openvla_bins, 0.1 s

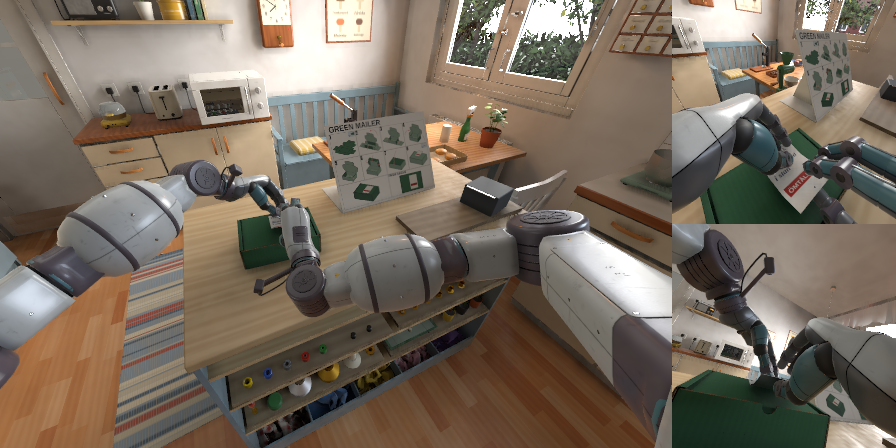R -134 -8 724, -31 -13 94, 6 -99 -11, 22, tips 21 35 153, 30 77 155, 6 77 154. L -162 -39 790, 59 66 47, -10 63 -77, 10, tips 22 -43 154, 30 -73 155, 6 -74 154. Base. Head -19 38. Camera 551, 0 -79 -61

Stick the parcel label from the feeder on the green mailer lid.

128 129 129 117 130 125 47 128 128 128 128 128 128 128 128 128 128 128 128 128 128 128 25 128 128 128 128 128 128 128 128 128 128 128 128 128 128
